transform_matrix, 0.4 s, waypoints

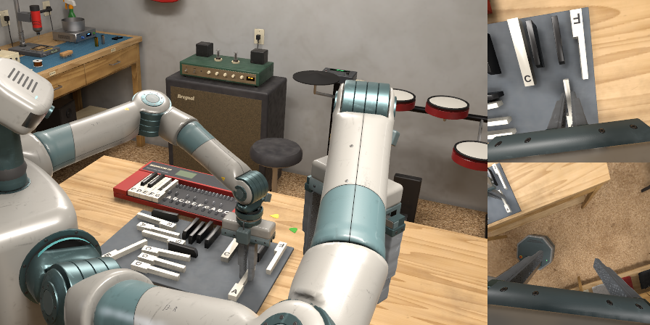R 387 -480 1272, 0 0 -100, 0 -100 0, 128. L 590 -17 885, 0 0 -100, 48 -88 0, 11. Base. Camera -162 -900 1776, 57 69 -44, 78 -63 2
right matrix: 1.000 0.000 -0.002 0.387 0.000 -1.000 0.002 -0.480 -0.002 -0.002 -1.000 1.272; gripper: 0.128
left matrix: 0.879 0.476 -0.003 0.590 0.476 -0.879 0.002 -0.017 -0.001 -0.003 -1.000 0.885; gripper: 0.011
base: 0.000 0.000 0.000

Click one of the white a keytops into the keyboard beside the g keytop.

right matrix: 1.000 0.000 -0.001 0.387 0.000 -1.000 0.001 -0.480 -0.001 -0.001 -1.000 1.272
left matrix: 0.879 0.476 -0.001 0.596 0.476 -0.879 0.001 0.008 0.000 -0.002 -1.000 0.937; gripper: 0.000
